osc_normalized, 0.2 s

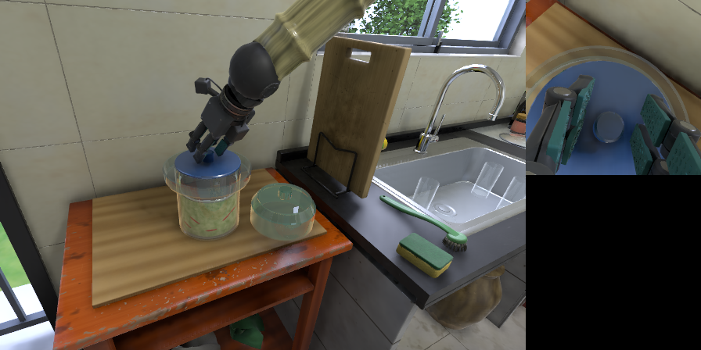R 723 -241 194, 60 -2 -80, -2 -100 1, 46. Camera 253 117 463, 56 -66 -50, -74 -67 7

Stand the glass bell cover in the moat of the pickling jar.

[0.000, 0.006, 0.085, 0.000, 0.000, 0.000, 0.19]
